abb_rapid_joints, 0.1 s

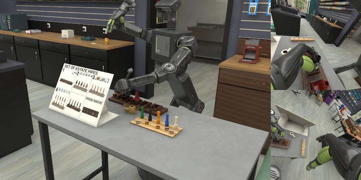R joints 113 35 -60 109 -94 114 -109, 408 -124 448, 0 0 -100, 100 0 0, 96, tips 15 -12 123, 21 106 124, 4 106 125, -13 107 122, -28 104 102. L joints 64 24 -65 42 127 -97 -40, 477 118 98, -75 -31 -58, -32 94 -8, 14, tips 17 -32 124, 24 -61 125, 7 -62 125, -10 -43 56, -22 -42 51. Torso joints 470. Base. Camera 1267 1443 642, -51 -79 -34, -84 54 1
T_ROB_R: MoveAbsJ [113.4,34.5,-60.3,109.0,-94.1,114.2,-109.4], vmax, fine, tool0;
T_ROB_R: g_MoveTo 96.0;
T_ROB_R: Set_thumb [14.9,-11.9,123.1];
T_ROB_R: Set_index [21.1,105.6,124.2];
T_ROB_R: Set_middle [3.9,106.2,125.3];
T_ROB_R: Set_ring [-12.6,106.7,121.6];
T_ROB_R: Set_little [-28.2,104.3,102.2];
T_ROB_L: MoveAbsJ [64.1,24.0,-64.6,41.6,127.4,-97.2,-40.3], vmax, fine, tool0;
T_ROB_L: g_MoveTo 14.3;
T_ROB_L: Set_thumb [16.7,-32.3,123.8];
T_ROB_L: Set_index [23.6,-60.9,125.2];
T_ROB_L: Set_middle [6.9,-62.3,125.0];
T_ROB_L: Set_ring [-10.0,-43.1,55.6];
T_ROB_L: Set_little [-21.6,-41.6,50.9];
Set_torso [470.2];
Set_base [0.0,0.0,0.0];

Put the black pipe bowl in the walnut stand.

T_ROB_L: MoveAbsJ [63.3,23.4,-64.6,40.6,126.9,-97.0,-41.5], vmax, fine, tool0;
T_ROB_L: g_MoveTo 0.0;
T_ROB_L: Set_thumb [19.5,-58.1,113.7];
T_ROB_L: Set_index [22.0,-48.5,120.2];
T_ROB_L: Set_middle [5.7,-47.7,118.1];
T_ROB_L: Set_ring [-10.3,-42.6,55.7];
T_ROB_L: Set_little [-21.0,-41.0,51.7];
Set_base [0.0,-0.1,0.0];
